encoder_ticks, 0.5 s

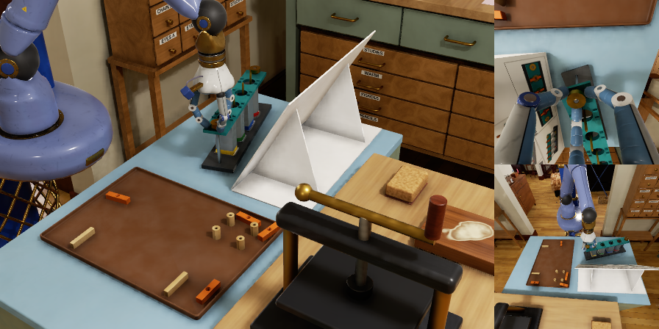R joints -36 28 -15 100 8 53 -130, 485 191 927, 0 -1 -100, -85 53 -1, 30, tips 0 -22 146, 20 11 146, -20 12 146. Torso joints 505. Base. Camera 1264 -802 1660, -48 68 -56, 83 56 -3
1640,2368,1879,3189,2142,2647,564,30,0,-22,146,20,11,146,-20,12,146,505,0,0,2048

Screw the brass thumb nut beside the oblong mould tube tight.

1518,2394,1715,3186,2247,2667,1185,12,0,-17,145,12,7,144,-13,8,144,505,0,0,2048
